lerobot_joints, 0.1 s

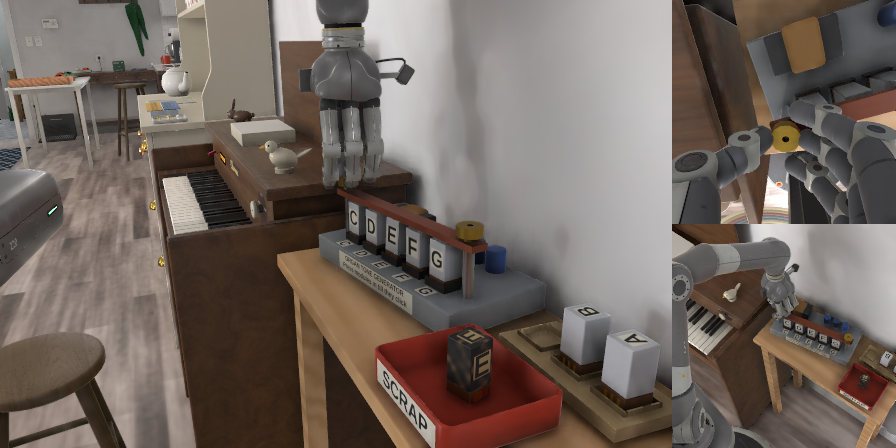R joints -47 28 -35 102 1 65 76, 562 179 935, 0 0 -100, 1 -100 0, 23, tips 0 -23 176, 30 13 176, 0 24 179, -30 12 177. Torso joints 691. Camera 436 -642 1130, 12 94 -32, 99 -14 -4
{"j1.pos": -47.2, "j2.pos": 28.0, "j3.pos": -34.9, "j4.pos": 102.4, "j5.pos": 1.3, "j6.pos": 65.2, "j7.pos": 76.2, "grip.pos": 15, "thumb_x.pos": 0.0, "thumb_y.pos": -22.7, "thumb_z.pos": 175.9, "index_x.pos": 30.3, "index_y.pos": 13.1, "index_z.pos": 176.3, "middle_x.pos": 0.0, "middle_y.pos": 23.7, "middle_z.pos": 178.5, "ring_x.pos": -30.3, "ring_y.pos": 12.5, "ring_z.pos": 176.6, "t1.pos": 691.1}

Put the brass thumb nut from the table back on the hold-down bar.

{"j1.pos": -52.4, "j2.pos": 30.2, "j3.pos": -42.2, "j4.pos": 102.2, "j5.pos": 5.7, "j6.pos": 66.7, "j7.pos": 96.9, "grip.pos": 6, "thumb_x.pos": 0.0, "thumb_y.pos": -13.9, "thumb_z.pos": 173.0, "index_x.pos": 30.3, "index_y.pos": 12.6, "index_z.pos": 176.8, "middle_x.pos": 0.0, "middle_y.pos": 10.8, "middle_z.pos": 174.6, "ring_x.pos": -30.3, "ring_y.pos": 12.4, "ring_z.pos": 176.6, "t1.pos": 691.7}
